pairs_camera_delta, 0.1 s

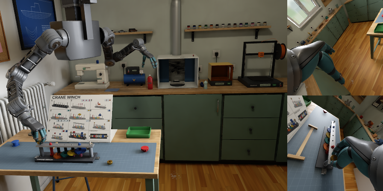R -561 245 1249, 4 96 28, 91 8 -41, 20, tips 15 29 124, 24 63 125, 6 64 125, -10 43 56. L 41 -242 1935, 5 96 28, -81 -13 57, 96, tips 15 12 123, 21 -106 124, 4 -106 125, -13 -107 122. Base. Camera 660, -5 -96 -28

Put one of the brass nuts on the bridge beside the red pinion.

R: position x=+0 y=+1 z=+2 rotation rx=+0.7 ry=+22.0 rz=+6.7 grip=-15 thumb thumb_x=+3 thumb_y=+17 thumb_z=-5 index index_x=-1 index_y=-9 index_z=-3 middle middle_x=+0 middle_y=-8 middle_z=-3 ring ring_x=+0 ring_y=+0 ring_z=+0 | L: position x=+0 y=+0 z=+0 | base forward=+0 left=+0 turn_left=+0.0
